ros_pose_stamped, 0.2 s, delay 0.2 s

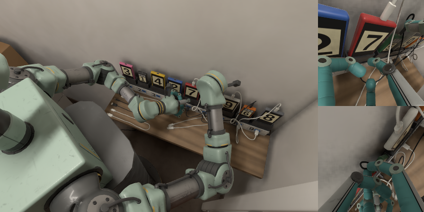R 613 -88 999, 48 19 -86, -77 -38 -51, 14, tips 0 27 100, 8 -5 139, -7 -4 139. L 535 -24 927, 88 -20 -43, 24 -59 77, 10, tips 0 0 147, 16 -10 108, -17 -10 109. Base. Camera 169 -295 1705, 28 39 -88, 75 -66 -5
right_pose: {position: {x: 0.6125, y: -0.0881, z: 0.9988}, orientation: {x: -0.816, y: 0.513, z: -0.157, w: 0.214}}
right_gripper: {position: 0.0139}
right_thumb: {thumb_x: 0.0000, thumb_y: 0.0273, thumb_z: 0.0996}
right_index: {index_x: 0.0075, index_y: -0.0048, index_z: 0.1388}
right_middle: {middle_x: -0.0075, middle_y: -0.0043, middle_z: 0.1389}
left_pose: {position: {x: 0.5352, y: -0.0236, z: 0.9271}, orientation: {x: 0.778, y: 0.330, z: 0.434, w: 0.313}}
left_gripper: {position: 0.0098}
left_thumb: {thumb_x: 0.0000, thumb_y: -0.0001, thumb_z: 0.1469}
left_index: {index_x: 0.0163, index_y: -0.0095, index_z: 0.1084}
left_middle: {middle_x: -0.0170, middle_y: -0.0101, middle_z: 0.1086}
base: {forward: 0.0000, left: 0.0000, turn_left: 0.000}

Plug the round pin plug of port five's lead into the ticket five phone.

right_pose: {position: {x: 0.6094, y: -0.0900, z: 0.9841}, orientation: {x: -0.817, y: 0.513, z: -0.156, w: 0.213}}
right_gripper: {position: 0.0017}
right_index: {index_x: -0.0016, index_y: -0.0046, index_z: 0.1344}
right_middle: {middle_x: -0.0005, middle_y: -0.0023, middle_z: 0.1369}
left_pose: {position: {x: 0.5350, y: -0.0235, z: 0.9272}, orientation: {x: 0.778, y: 0.330, z: 0.434, w: 0.312}}
left_thumb: {thumb_x: 0.0000, thumb_y: -0.0009, thumb_z: 0.1465}
left_index: {index_x: 0.0165, index_y: -0.0098, index_z: 0.1089}
left_middle: {middle_x: -0.0169, middle_y: -0.0100, middle_z: 0.1085}
